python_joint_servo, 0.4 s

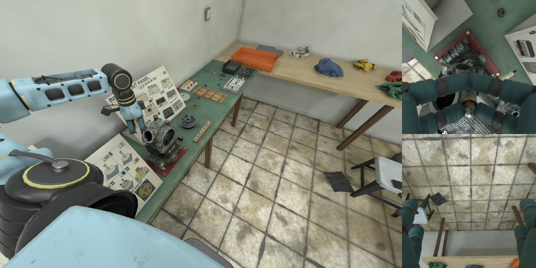R joints -13 92 31 128 90 -87 -51, 419 -341 1137, 34 0 -94, 0 100 0, 112, tips 19 -66 131, 19 66 131, -19 66 131, -19 -66 131. L joints 53 104 -61 114 95 -80 -115, 345 475 1021, -1 0 -100, 60 80 0, 0, tips 19 6 109, 19 -7 109, -19 -12 109, -19 14 109. Torso joints 768. Base. Head 31 49. Camera 119 40 1465, 56 34 -75, 52 -85 0
right.servo_j([-0.232, 1.597, 0.540, 2.235, 1.567, -1.525, -0.890])
right.gripper.move(0.112)
right.move_thumb(0.019, -0.066, 0.131)
right.move_index(0.019, 0.066, 0.131)
right.move_middle(-0.019, 0.066, 0.131)
right.move_ring(-0.019, -0.066, 0.131)
left.servo_j([0.928, 1.813, -1.067, 1.985, 1.656, -1.403, -2.013])
left.gripper.move(0.000)
left.move_thumb(0.019, 0.006, 0.109)
left.move_index(0.019, -0.007, 0.109)
left.move_middle(-0.019, -0.012, 0.109)
left.move_ring(-0.019, 0.014, 0.109)
torso.move(0.768)
base.move(0.000, 0.000, 0.000)
head.move(0.548, 0.850)

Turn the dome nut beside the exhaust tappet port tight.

right.servo_j([-0.232, 1.599, 0.540, 2.236, 1.568, -1.524, -0.889])
left.servo_j([0.926, 1.811, -1.067, 1.980, 1.655, -1.402, -2.064])
left.move_thumb(0.019, 0.006, 0.108)
left.move_index(0.019, -0.005, 0.107)
left.move_middle(-0.019, -0.008, 0.107)
left.move_ring(-0.019, 0.012, 0.107)
